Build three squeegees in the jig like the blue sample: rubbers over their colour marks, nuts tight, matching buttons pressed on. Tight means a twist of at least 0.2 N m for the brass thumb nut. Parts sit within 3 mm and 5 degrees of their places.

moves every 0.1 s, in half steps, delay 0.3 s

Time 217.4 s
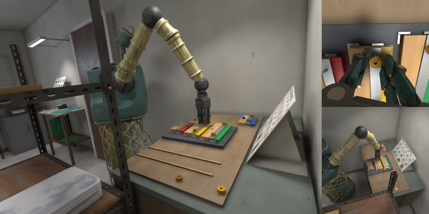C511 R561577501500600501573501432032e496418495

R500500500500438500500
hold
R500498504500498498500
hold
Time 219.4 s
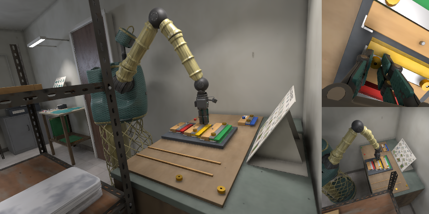C511 R561578501500600502436501424021e510413525

R498498498498610502500
R496500498500608502500
R496500498500608502500
R496500498498608502500
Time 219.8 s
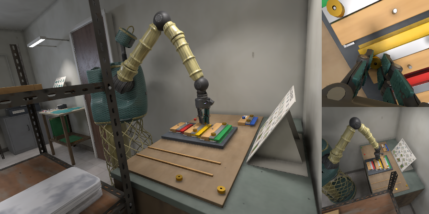C511 R561578501500600501400500497021e516414539

R498500498498608502500
R498500498498610502500
R496500498498610502500
R496500498498608502500
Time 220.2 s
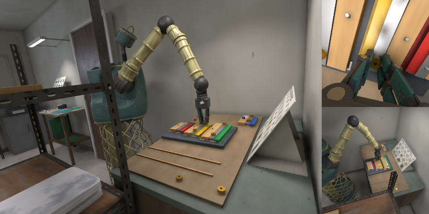C511 R561578501500600501430499571021e523419555

R496500498498608502500
R496500496500608502500
R496500498500602502500
R496500498498564502500
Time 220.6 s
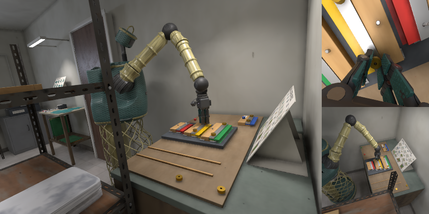C511 R561578501500600501506499600021e529427572

hold
hold
hold
R498500500500500500500
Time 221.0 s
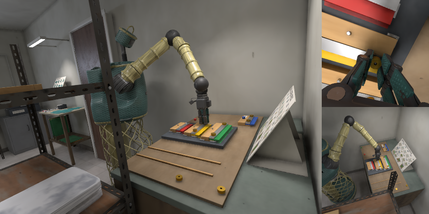C511 R561578501500600500561500580021e532433580

hold
hold
hold
R500500500500500500500
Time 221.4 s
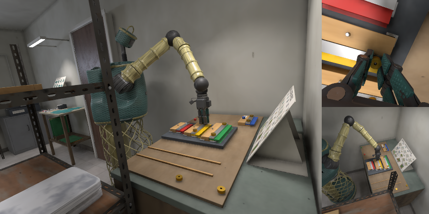C511 R561578501500600500561500579021e532433580

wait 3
R498498498500452502511
R496498498500406502500
R498498498500392500500
R500498498500392498500
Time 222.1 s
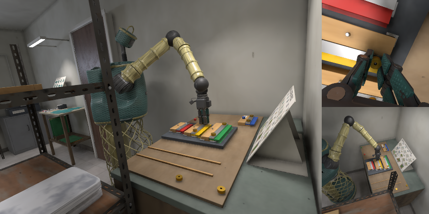C511 R561578501499600500549500587023e532432578

R500498500502390500500
R500500502502390500500
R500500500500392500500
R498498500500392500500
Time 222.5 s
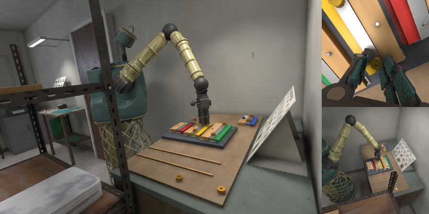C511 R561578501499600500468500595032e526422562

R500498502500392500500
R500500502500392500500
R500500500500392500500
R500500500500392500500
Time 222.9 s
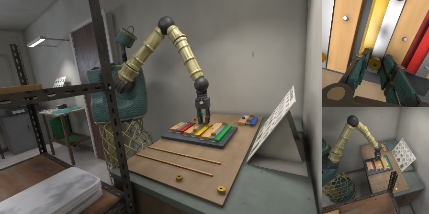C511 R561578501500600500405500531032e519416546

R500498502502392500500
R500498502502392500500
R500500500500392500500
R500500500500392498500
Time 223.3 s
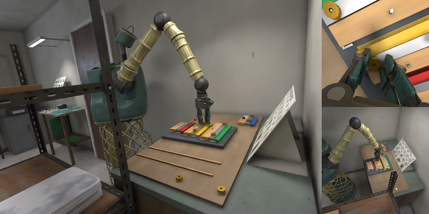C511 R561578501499600501409500459032e513413531

R500498502500394498500
R498498500500394500500
R498500500500392500500
R500502500500392500500
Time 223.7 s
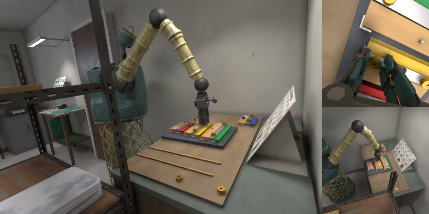C511 R561578501500600501468501405032e506413517

R500500500500392500500
R500498502500392500500
R500498502500392498500
R500500500500392498500
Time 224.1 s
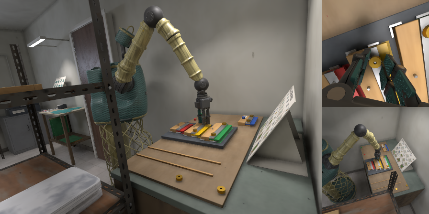C511 R561578501499600501549501413032e500416502

R500500500500392500500
R500500500500400500500
R500500500500438500500
hold
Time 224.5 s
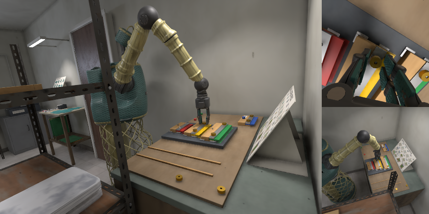C511 R561578501499600500597501478032e492422486

R500498504
hold
R500500502500508500468
R500500500500546500500
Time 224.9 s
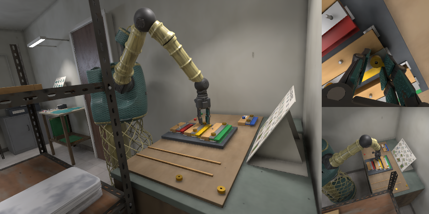C511 R561578501499600500600501505032e489425481

R500500500500588500500
R498498500500606500500
R498498500500610500500
R500498498498610502500
